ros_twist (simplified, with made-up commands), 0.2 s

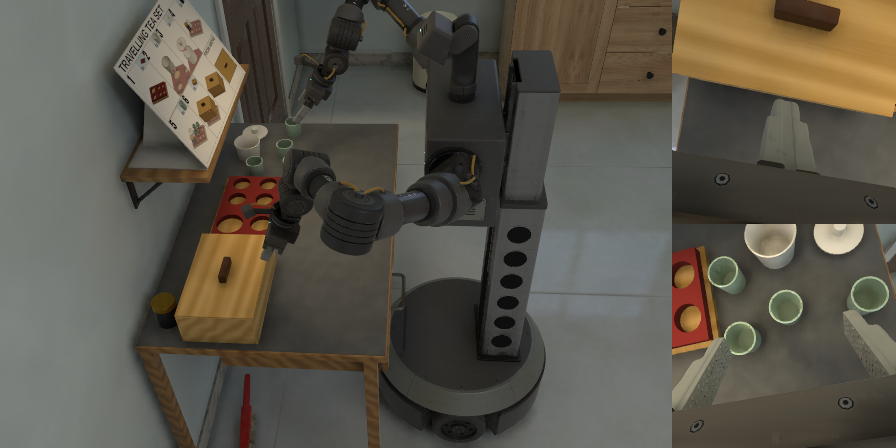R 504 -270 933, 57 0 -82, 0 -100 0, 98. L 498 339 934, 43 0 -90, 0 -100 -1, 0. Base. Camera 147 1449 2083, 12 -72 -68, -99 -10 -6

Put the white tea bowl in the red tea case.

right_twist: {linear: {x: 0.102, y: 0.003, z: -0.047}, angular: {x: -0.02, y: -0.05, z: 0.00}}
right_gripper: {position: 0.098}
left_twist: {linear: {x: 0.000, y: 0.000, z: 0.000}, angular: {x: 0.00, y: 0.00, z: 0.00}}
left_gripper: {position: 0.004}
cmd_vel: {linear: {x: 0.000, y: 0.000}, angular: {z: 0.00}}
